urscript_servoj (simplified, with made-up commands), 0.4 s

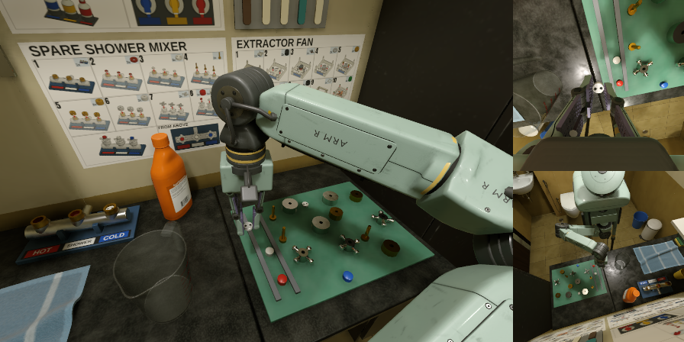R joints 83 113 -60 122 -54 101 -123, 549 -77 155, -1 0 -100, -14 -99 0, 18. Torso joints 602. Base. Head -13 34. Camera 242 -21 489, 80 -19 -57, -23 -97 0
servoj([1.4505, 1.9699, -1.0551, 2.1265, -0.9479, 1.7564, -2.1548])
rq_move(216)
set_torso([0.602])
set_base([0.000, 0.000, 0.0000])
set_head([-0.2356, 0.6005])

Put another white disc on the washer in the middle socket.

servoj([1.1236, 2.0348, -1.0894, 1.9478, -0.9481, 1.7879, -2.0176])
rq_move(225)
set_torso([0.600])
set_base([0.000, 0.000, 0.0001])
set_head([-0.2335, 0.5998])
